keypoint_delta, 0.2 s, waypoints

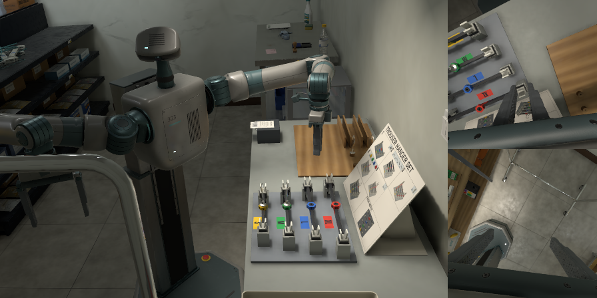R -508 691 978, 0 100 0, -97 0 -26, 128. L 287 775 1415, 0 100 -1, 35 1 94, 24. Base. Camera 974, -4 47 88, 100 8 0

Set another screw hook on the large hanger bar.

R500500500500500500500500500 L521503528493499503510499499 B500500500
